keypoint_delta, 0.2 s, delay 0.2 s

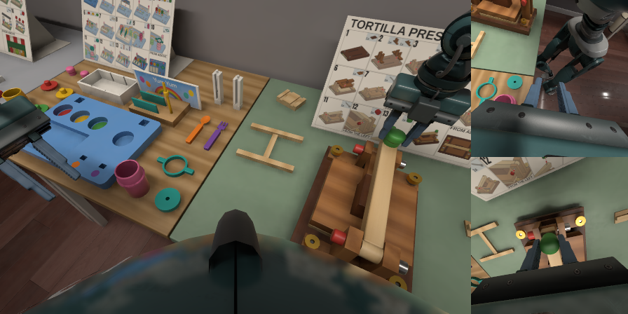R 335 348 340, 0 100 2, 87 0 -49, 34. L -262 291 188, 64 67 -37, -49 -1 -87, 31. Base. Head 0 51. Camera 499, 0 78 63, 100 0 0

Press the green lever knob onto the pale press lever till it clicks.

R501490500527500481469500514 L501500501499500501499500501 B500500500
